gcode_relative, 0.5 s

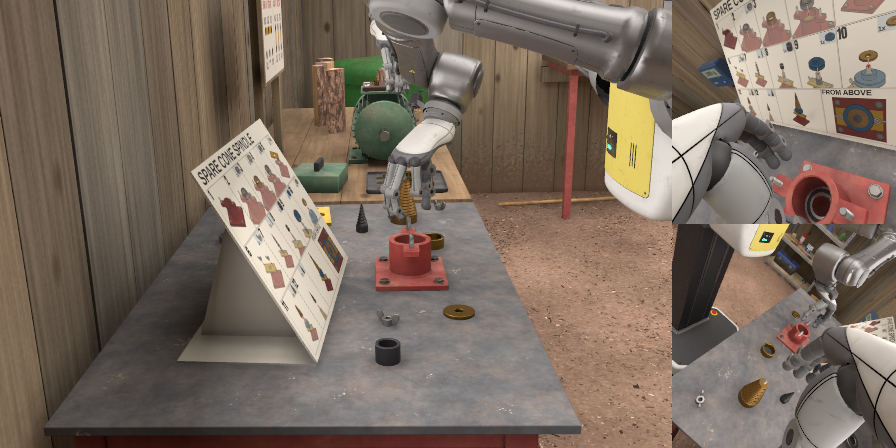R 461 -551 275, 0 0 -100, -16 99 0, 104, tips 9 -10 133, 25 112 135, 6 113 135, -11 113 131. L 451 -75 126, 0 0 -100, -65 -76 0, 59, tips 12 -13 134, 26 -89 135, 7 -88 135, -11 -43 71. Base. Camera 505 1181 474, 6 -96 -29, -100 -5 -3

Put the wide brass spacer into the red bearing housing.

T1 G91 G1 X-0.1 Y-0.5 Z-0.3
T2 G91 G1 X-35.3 Y-123.2 Z10.8 A-0.3 B0.1 C-29.9 S62.6
